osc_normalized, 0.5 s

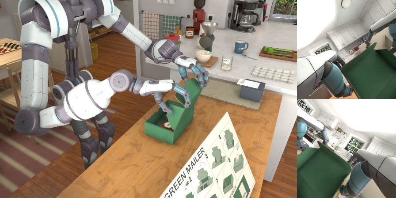R 731 -195 206, 56 17 -81, 77 25 59, 62, tips 20 17 153, 30 102 154, 6 97 154. L 742 5 208, 54 -23 -81, -75 31 -59, 57, tips 20 -20 153, 31 -99 155, 5 -95 155. Base. Camera 1015 -936 725, -42 74 -52, 88 48 -2

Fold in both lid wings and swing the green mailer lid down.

[-0.217, -0.007, -0.091, 0.047, -0.165, 0.000, 0.65, 0.008, 0.155, -0.031, -0.002, -0.119, -0.013, 0.004, -0.034, -0.009, -0.217, 0.024, -0.085, -0.069, -0.166, -0.003, 0.30, 0.003, -0.014, -0.007, -0.001, -0.008, -0.005, 0.006, 0.000, -0.001, 0.000, 0.000, 0.000]
